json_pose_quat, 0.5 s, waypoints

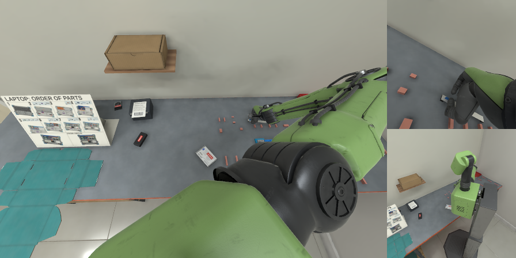R 316 -586 21, 2 -2 -100, 71 -70 3, 4, tips 18 33 106, 18 61 108, 7 44 74, -10 40 66. Base. Camera 108 -37 683, 44 -27 -86, -53 -85 0
{"arm": {"position": [0.316, -0.586, 0.021], "rotation": [0.012, 0.922, 0.387, 0.006], "gripper": 0.004, "thumb": [0.018, 0.033, 0.106], "index": [0.018, 0.061, 0.108], "middle": [0.007, 0.044, 0.074], "ring": [-0.010, 0.040, 0.066]}, "base": [0.000, 0.000, 0.000]}

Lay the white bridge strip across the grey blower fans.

{"arm": {"position": [0.315, -0.586, 0.003], "rotation": [0.012, 0.922, 0.388, 0.006], "middle": [0.006, 0.044, 0.074]}}
